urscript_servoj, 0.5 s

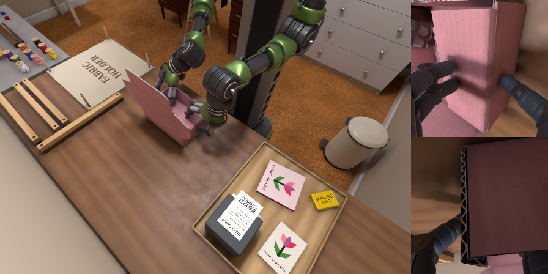R joints -32 -7 91 -50 -84 -38, 489 -111 28, 58 2 -81, 0 100 3, 8, tips 0 -13 146, 12 12 147, -12 12 146. L joints -8 2 95 -4 -91 -84, 497 90 73, 7 -61 -79, 9 80 -60, 48, tips 0 32 145, 12 -35 146, -12 -31 147. Torso joints 739. Base. Camera 824 408 690, -41 -34 -84, -65 76 1
servoj([-0.5640, -0.1213, 1.5919, -0.8792, -1.4663, -0.6679]) # right
rq_move(238) # right
set_thumb([0.000, -0.013, 0.146]) # right
set_index([0.012, 0.012, 0.147]) # right
set_middle([-0.012, 0.012, 0.146]) # right
servoj([-0.1309, 0.0423, 1.6522, -0.0615, -1.5916, -1.4706]) # left
rq_move(158) # left
set_thumb([0.000, 0.032, 0.145]) # left
set_index([0.012, -0.035, 0.146]) # left
set_middle([-0.012, -0.031, 0.147]) # left
set_torso([0.739])
set_base([0.000, 0.000, 0.0000])

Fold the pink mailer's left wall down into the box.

servoj([-0.5644, -0.1214, 1.5932, -0.8790, -1.4671, -0.6686]) # right
rq_move(233) # right
set_thumb([0.000, -0.015, 0.146]) # right
set_index([0.012, 0.014, 0.147]) # right
set_middle([-0.012, 0.014, 0.147]) # right
servoj([-0.3226, -0.0037, 1.6368, -0.4052, -1.5164, -1.2309]) # left
rq_move(185) # left
set_thumb([0.000, 0.025, 0.144]) # left
set_index([0.012, -0.028, 0.146]) # left
set_middle([-0.012, -0.026, 0.146]) # left
set_base([0.000, 0.000, -0.0001])
